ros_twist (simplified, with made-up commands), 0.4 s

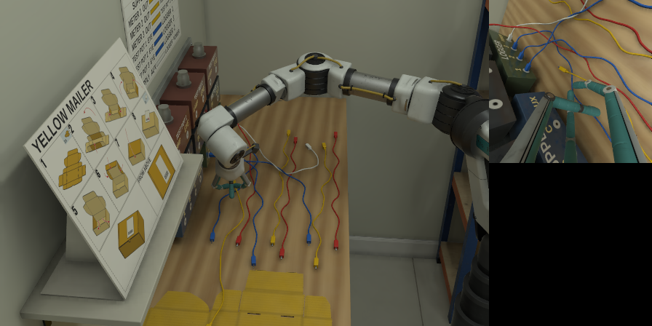R 594 -457 67, -14 -60 -79, 17 77 -61, 37, tips 0 53 155, 10 6 200, -9 6 199. Base. Camera 891 946 1038, -20 -82 -53, -97 25 -3

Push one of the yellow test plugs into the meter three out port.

twist: {linear: {x: -0.026, y: -0.074, z: -0.046}, angular: {x: -0.02, y: -0.02, z: 0.15}}
gripper: {position: 0.037}
thumb: {thumb_x: 0.000, thumb_y: 0.000, thumb_z: 0.000}
index: {index_x: 0.000, index_y: 0.000, index_z: 0.000}
middle: {middle_x: 0.000, middle_y: 0.000, middle_z: 0.000}
cmd_vel: {linear: {x: 0.000, y: 0.000}, angular: {z: 0.000}}
